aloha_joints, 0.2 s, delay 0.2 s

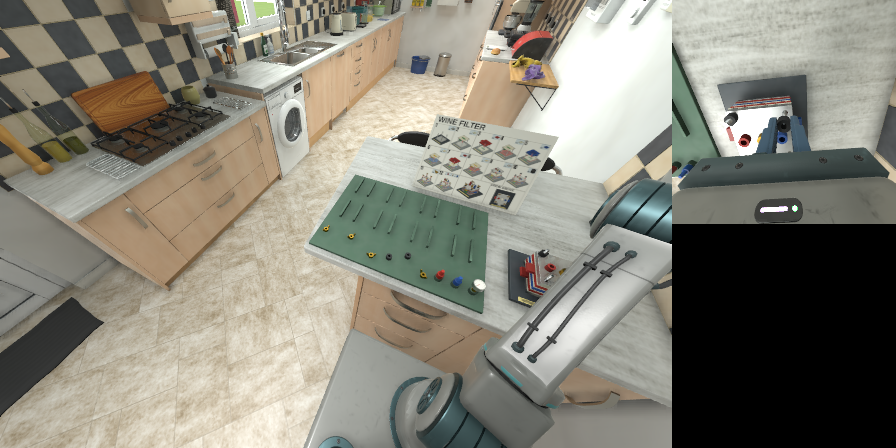R joints 20 46 -21 68 16 70 -39, 598 -327 136, -1 0 -100, -3 -100 0, 18. Torso joints 581. Base. Camera -6 182 669, 59 27 -76, 42 -91 0
[0.344, 0.803, -0.373, 1.183, 0.282, 1.214, -0.681, 0.16, 0.581, 0.000, 0.000, 0.000]

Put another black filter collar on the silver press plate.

[0.346, 0.810, -0.370, 1.201, 0.284, 1.189, -0.686, 0.06, 0.581, 0.000, 0.000, 0.000]
